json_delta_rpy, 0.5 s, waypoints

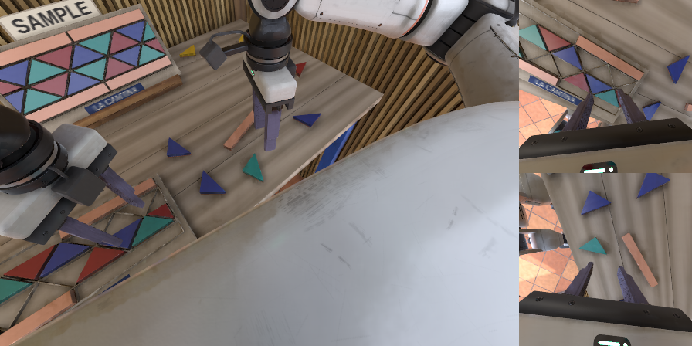R 388 -206 921, 0 1 -100, 98 -22 0, 58. L 347 108 922, 0 1 -100, 70 -72 -1, 58. Base. Camera 128 -35 1265, 44 -27 -86, -52 -86 0

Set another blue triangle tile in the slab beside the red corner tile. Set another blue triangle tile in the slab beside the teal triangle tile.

{"right": {"position": {"x": 22.5, "y": -143.2, "z": -15.7}, "rotation": {"roll": -0.3, "pitch": -0.2, "yaw": -9.2}}, "left": {"position": {"x": 18.9, "y": -131.8, "z": -16.4}, "rotation": {"roll": -0.7, "pitch": 0.0, "yaw": -25.8}}, "base": {"forward": -0.1, "left": 0.0, "turn_left": 0.0}}
